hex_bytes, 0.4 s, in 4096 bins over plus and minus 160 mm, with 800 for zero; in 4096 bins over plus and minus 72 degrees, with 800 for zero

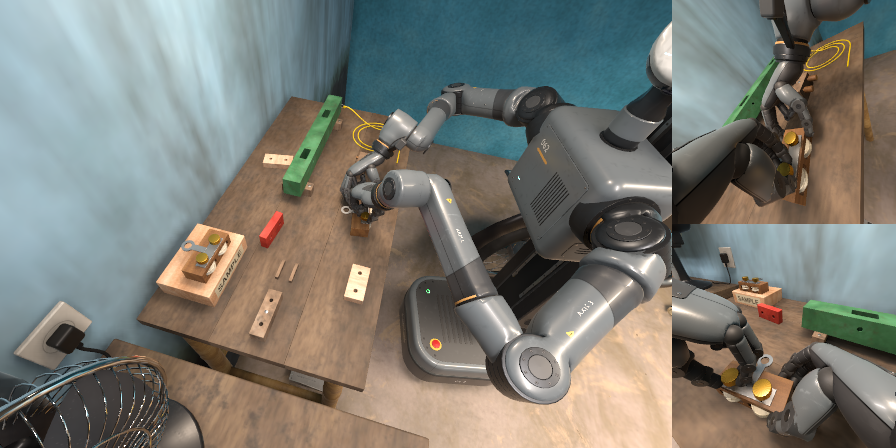R 114 645 605, 10 82 -57, -99 15 4, 43, tips 16 17 123, 26 76 125, 6 76 124, -14 43 56. L 120 619 527, 1 100 -1, 53 -1 -85, 15, tips 17 -32 123, 25 -64 124, 6 -65 124, -13 -41 64. Base. Camera 674, 5 78 62, 100 -6 0

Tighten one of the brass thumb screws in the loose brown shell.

800800800800800800B488008008008008008008008008008008008007FE80B7FF8057F9B25D017F68C08388057938188007968217FF7FF810800800800
